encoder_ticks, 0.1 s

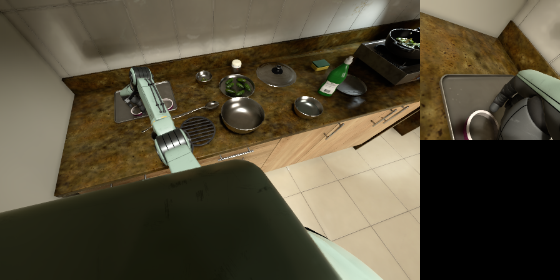R joints -104 55 48 20 -71 -33, -187 747 880, 0 0 -100, -72 70 0, 48, tips 20 10 149, 19 102 150, 8 53 89, -13 48 79. Torso joints 560. Base. Head 76 58. Camera 46 67 1526, 13 51 -85, 97 -24 0
868,2671,2593,2273,1239,1669,48,20,10,149,19,102,150,8,53,89,-13,48,79,560,0,0,2048,2914,2707

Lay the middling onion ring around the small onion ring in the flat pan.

868,2670,2583,2275,1250,1665,48,19,10,149,19,101,150,8,53,89,-13,48,79,560,0,0,2048,2913,2707
